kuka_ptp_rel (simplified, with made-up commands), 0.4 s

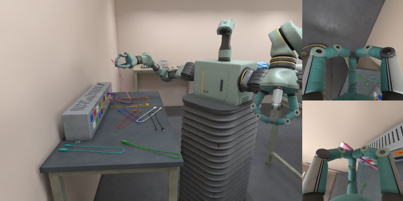R joints 127 116 -94 130 -128 49 15, 403 -533 353, 99 -7 -8, -8 2 -100, 0, tips 0 -6 133, 8 2 131, -5 2 133. L joints 132 73 -102 119 -129 124 21, 420 409 269, 35 13 -93, 87 32 38, 12, tips 0 14 132, 12 -7 132, -12 -7 133. Torso joints 277. Base. Camera 959 586 487, -57 -76 -30, -80 60 -2

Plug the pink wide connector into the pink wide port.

R: PTP_REL {A1 -1.69, A2 5.84, A3 6.78, A4 -8.41, A5 11.80, A6 0.39, A7 -15.61}
R: GRIP(18.4)
L: PTP_REL {A1 -0.07, A2 -0.01, A3 -0.01, A4 -0.01, A5 0.00, A6 -0.07, A7 0.04}
L: GRIP(12.7)
